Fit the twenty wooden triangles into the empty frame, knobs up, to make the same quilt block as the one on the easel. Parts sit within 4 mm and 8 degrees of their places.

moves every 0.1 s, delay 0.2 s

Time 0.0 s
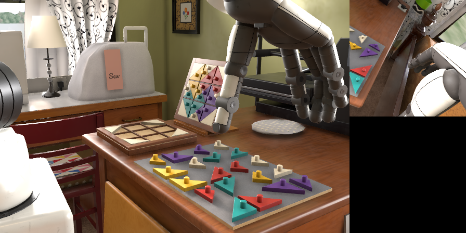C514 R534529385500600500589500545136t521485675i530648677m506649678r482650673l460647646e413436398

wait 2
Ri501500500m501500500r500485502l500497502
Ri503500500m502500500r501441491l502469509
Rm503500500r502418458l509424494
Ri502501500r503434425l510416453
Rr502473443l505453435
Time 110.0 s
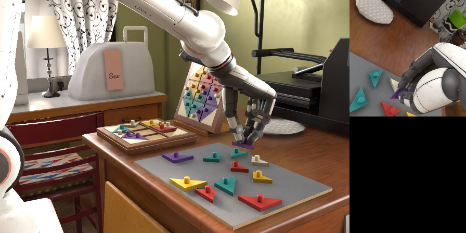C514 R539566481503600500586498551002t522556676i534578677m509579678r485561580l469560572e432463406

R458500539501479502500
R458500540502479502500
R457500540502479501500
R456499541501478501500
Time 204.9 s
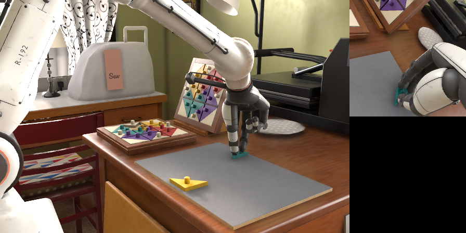C514 R542579496501600502541498591008t522550677i534578679m508581678r486557594l470555585e452470416

R499502499t500506500i499496499
Rt500501500m500498499
Rt500504498i499495498m499495498r500500499l500500499
Rt500507497i499494498m499493497r500500496l500500497
Rt501510497i498493498m500493497r500500496l501500496
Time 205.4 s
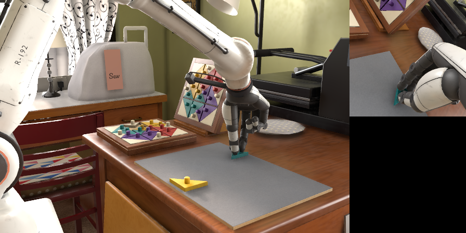C514 R542579496501600502541498591002t521554677i534575679m509580678r486557594l470555585e452470416

R499500499r500500496l501501496
R499493499i499496498r500500496l501501496
R499484499t501509497r500500496l501501496
R496476502501501499500r500501496l500501497
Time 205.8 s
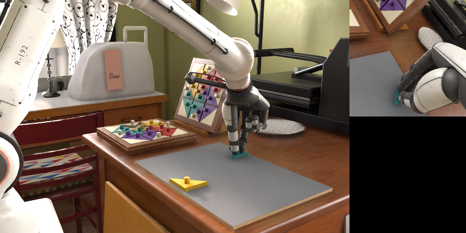C514 R542579496501600502540498591000t521555677i534573678m509579678r486557588l470556579e452470415

R491476505500504500500i499496499r499501496l500501497
R482479512500509500500
R475483518500514500500r499501496l500501497
R472488519500515500500
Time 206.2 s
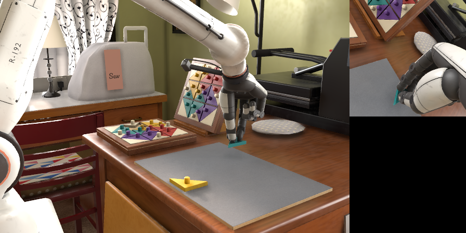C514 R538569498501600503547497588000t522555676i534573678m509579678r486558583l470558575e445467413

R474493517500514500500
R477497516500513500500r500502499l500501499
R477497516500513500500
R477497516500513500500
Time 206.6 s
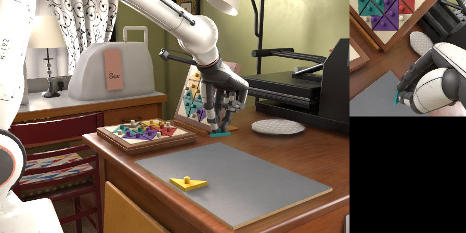C514 R527566506502600502565497576000t522555676i534573678m509579678r486559580l469559573e436465412

R477498516500512500500r500502499
R477499516500513500500
R477499516499513500500
R477499516500513500500
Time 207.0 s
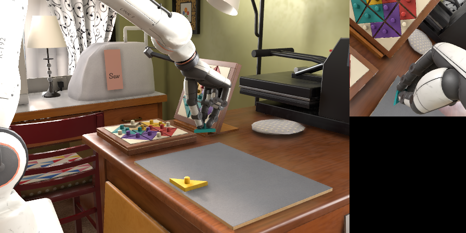C514 R517566514502600502578497562000t522555676i534573678m509579678r486561579l469559572e432464413

R472499520500516500500
R465499525500520500500
R460499529500522499500
R455499533499525499500
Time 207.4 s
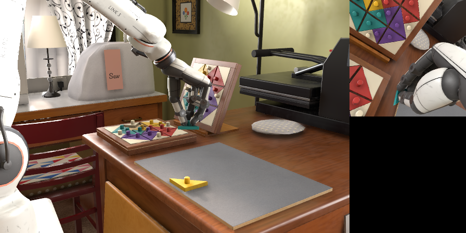C514 R505566523502600502591497542000t522555676i534573678m509579678r486561579l469559572e429465418

R452499535499527500500
R450501536500527501500
R451503536500527501500
R452505535499526501500
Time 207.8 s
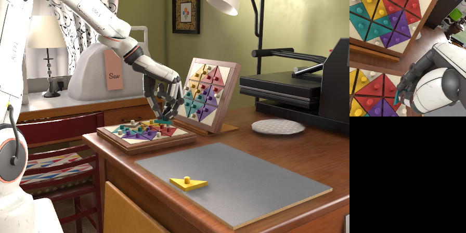C514 R484565539504600501600496503000t522555676i534573678m509579678r486561579l469559572e427471435

R455507532499524501500
R463507525499520502500
R473506518500515502500
R485505510500508502500
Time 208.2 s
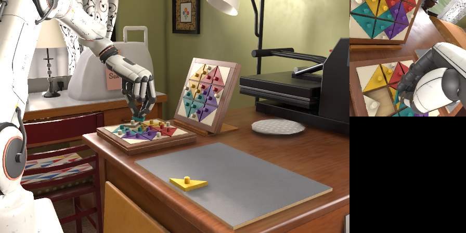C514 R465568552504600499594495467000t522555676i534573678m509579678r486561579l469559572e422485457

R493504504500503502500
hold
R500499499
hold
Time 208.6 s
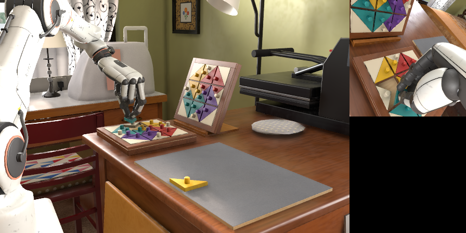C514 R461570555503600499592497460000t522555676i534573678m509579678r486561579l469559572e421491462

hold
R500500499499500500500
R499502500498500499500
R499504502497499497500
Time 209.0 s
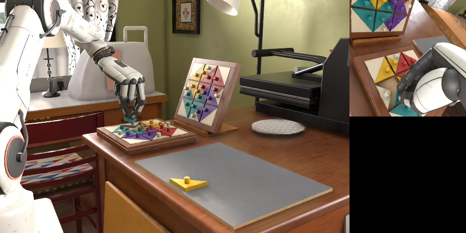C514 R461569555503600498592497460000t522555676i534573678m509579678r486561579l469559572e421491462

R498505501496499497500
R498505501495499497500
R498505501495499497500
R499505501
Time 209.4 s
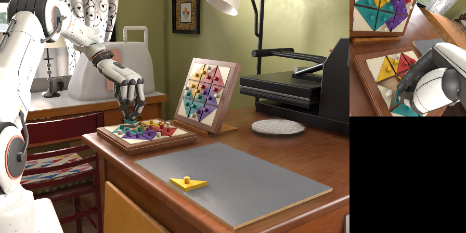C514 R461572556507599492592491462000t522555676i534573678m509579678r486561579l469559572e420495466

R500505500
R501505499500499500500
R500505499499499500500
R498503500
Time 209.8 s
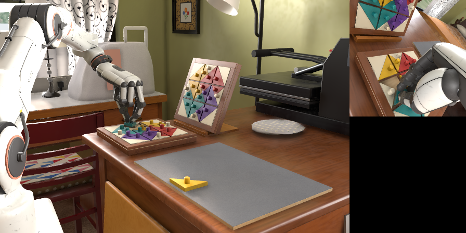C514 R461574556509599489592488463000t522555676i534573678m509579678r486561579l469559572e420498468

R496501501t501510497i499497499
R495499501
R496500501502500501500
R499502498506500503500
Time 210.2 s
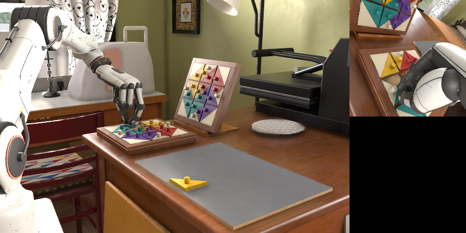C514 R460575557509599489592488463000t522555676i534573678m509579678r486561579l469559572e419499469

R502502495507500505500
R502502495506500504500
R502502497505500503500t501507498i499497499
hold
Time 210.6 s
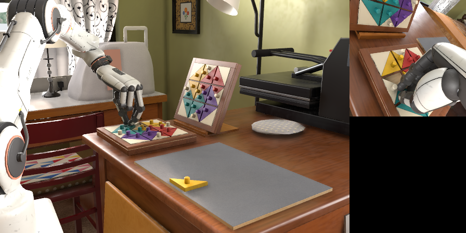C514 R460577557504600497593495462000t522556676i534573678m509579678r486561579l469559572e420493464

Rt501508498
R500500499t501509497
Rm499493497
Rt500505498i499498499m500496498
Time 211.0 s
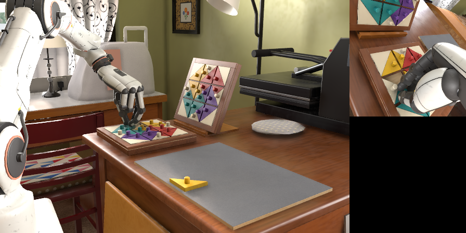C514 R460577556502600499593498462000t522555676i534573678m509579678r486561579l469559572e421492463

Rt500501500i500499500m500499500
R500499499t500499500i500501500m500501500
Rt500498500i500502500m500502500
R500498499t500498500i500503500m500502500
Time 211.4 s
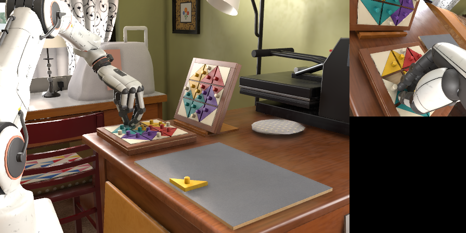C514 R460577556502600499593498462001t522554677i534573678m509580678r486561579l469559572e421492463

R500497499t500497500i500504500m500503500
R500494499t500492500i500507498m500508499r500499502l500499502
R500488499t500488500i499513499m500512499r500497509l500499505
R500483497t500492500i500514500m500507500r500498506l501498505
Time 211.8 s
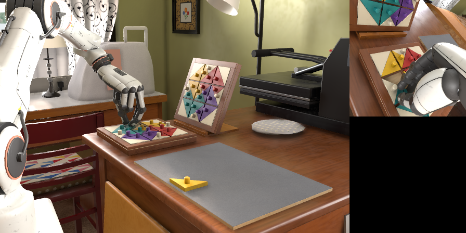C514 R460576557502600499593498462010t522550676i534578678m509585678r486561580l469559573e421491463

R502482493i500509501r500496506l502496505
R506484485r500497505l501497505
R511488472l501498504
R516492460499501500500r500500503
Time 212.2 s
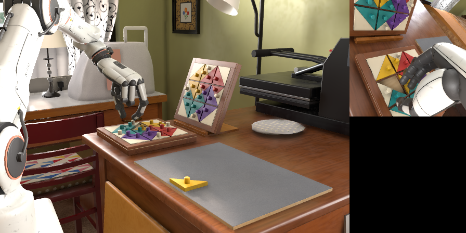C514 R461569554502600499593498462029t522542676i534591678m509592678r486556589l470555580e421488459

R520496451r500501502l501500502
R521498446r500501502l500501502
R521499445
R522499445l500501501
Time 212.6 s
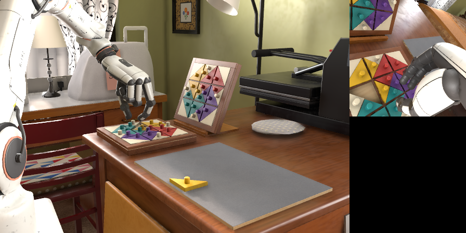C514 R469567534502600499592498462029t522542676i534591678m509592678r486556593l470555584e423475443

R521499446499501499500
R522499445
R522499445
R522499445
